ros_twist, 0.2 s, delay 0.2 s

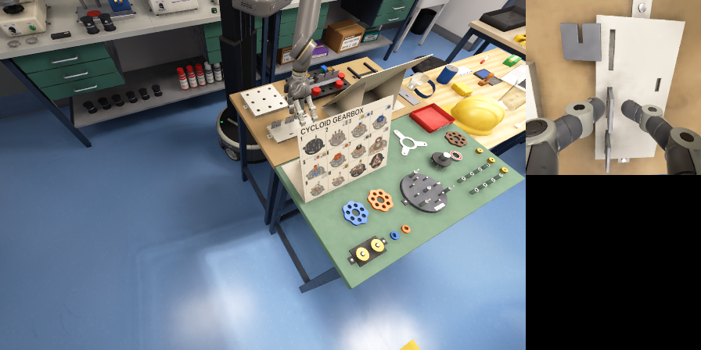R 525 -350 887, 9 -5 -99, 89 -45 10, 17, tips 0 -22 176, 30 124 157, 0 19 178, -30 125 157. Base. Camera 852 -1098 1588, -29 45 -84, 81 59 4

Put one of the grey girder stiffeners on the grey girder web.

twist: {linear: {x: 0.002, y: 0.001, z: -0.016}, angular: {x: 0.00, y: 0.00, z: 0.00}}
gripper: {position: 0.017}
thumb: {thumb_x: 0.000, thumb_y: 0.000, thumb_z: 0.000}
index: {index_x: 0.000, index_y: 0.000, index_z: 0.000}
middle: {middle_x: 0.000, middle_y: 0.000, middle_z: 0.000}
ring: {ring_x: 0.000, ring_y: 0.000, ring_z: 0.000}
cmd_vel: {linear: {x: 0.000, y: 0.000}, angular: {z: 0.00}}
